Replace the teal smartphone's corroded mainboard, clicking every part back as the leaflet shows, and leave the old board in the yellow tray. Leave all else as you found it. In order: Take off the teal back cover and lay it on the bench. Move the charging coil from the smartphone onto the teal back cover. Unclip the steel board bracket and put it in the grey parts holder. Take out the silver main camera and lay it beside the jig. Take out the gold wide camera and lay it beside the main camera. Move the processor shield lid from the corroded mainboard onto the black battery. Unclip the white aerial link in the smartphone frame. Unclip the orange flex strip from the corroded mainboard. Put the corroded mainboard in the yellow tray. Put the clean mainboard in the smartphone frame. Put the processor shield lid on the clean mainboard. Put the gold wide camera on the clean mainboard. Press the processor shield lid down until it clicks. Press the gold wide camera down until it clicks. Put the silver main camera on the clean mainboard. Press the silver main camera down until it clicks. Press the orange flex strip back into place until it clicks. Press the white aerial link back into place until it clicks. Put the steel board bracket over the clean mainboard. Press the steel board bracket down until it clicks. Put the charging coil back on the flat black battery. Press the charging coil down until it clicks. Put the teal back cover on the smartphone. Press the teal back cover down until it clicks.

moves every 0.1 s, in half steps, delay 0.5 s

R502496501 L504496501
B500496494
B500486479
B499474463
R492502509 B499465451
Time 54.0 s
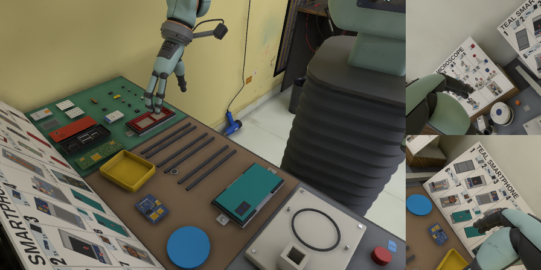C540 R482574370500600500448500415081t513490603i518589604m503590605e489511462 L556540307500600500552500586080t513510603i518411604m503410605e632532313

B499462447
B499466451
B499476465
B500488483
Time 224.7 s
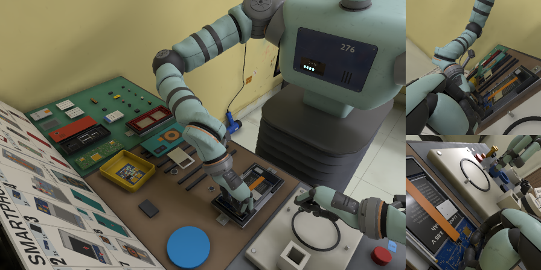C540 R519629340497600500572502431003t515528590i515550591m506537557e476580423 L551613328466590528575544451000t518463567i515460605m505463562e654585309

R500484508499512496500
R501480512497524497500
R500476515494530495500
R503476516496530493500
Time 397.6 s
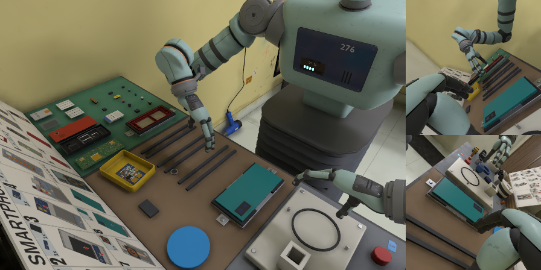C540 R498608381500600500553500415081t513489603i518589604m503590605e485606459 L556602328466590528575543450080t513511603i518411604m503410605e658557304

hold
hold
hold
hold
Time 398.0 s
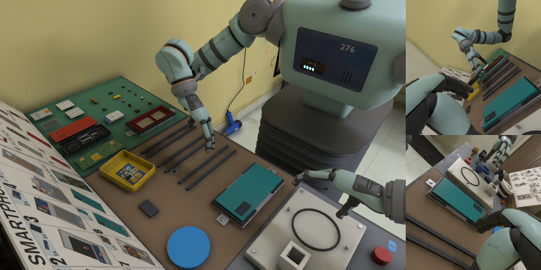C540 R498608381500600500553500415081t513489603i518589604m503590605e485606459 L556602328466590528575543450080t513511603i518411604m503410605e658557304

done
